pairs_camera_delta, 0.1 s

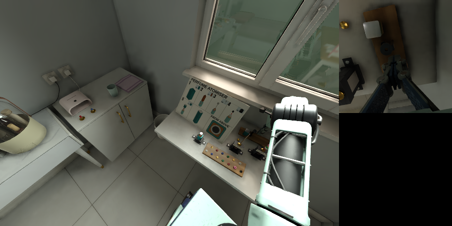R 602 129 831, 2 60 80, 54 -68 50, 0. Base. Camera 798, 0 -62 -78

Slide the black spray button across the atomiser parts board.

position x=-1 y=+1 z=+1 rotation rx=+0.2 ry=+0.4 rz=+1.3
